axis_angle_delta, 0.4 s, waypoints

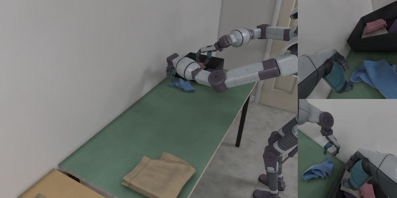R 757 -83 1026, 24 3 -97, 96 13 24, 35, tips 22 30 153, 30 86 155, 5 86 155. L 951 79 896, 2 -2 -100, -70 71 -2, 48, tips 22 -24 153, 30 -92 154, 6 -92 154. Base. Camera 28 1832 1905, 47 -71 -52, -84 -54 -2

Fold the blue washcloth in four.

right position: 0.0 0.0 0.0; gripper: 3.5; thumb: 0.0 0.0 0.0; index: 0.0 0.1 0.0; middle: 0.0 0.0 0.0
left position: 0.2 -0.1 -3.1; gripper: 4.8; thumb: 0.0 0.0 0.0; index: 0.0 0.0 0.0; middle: 0.0 0.0 0.0
base: 0.0 0.0 0.0
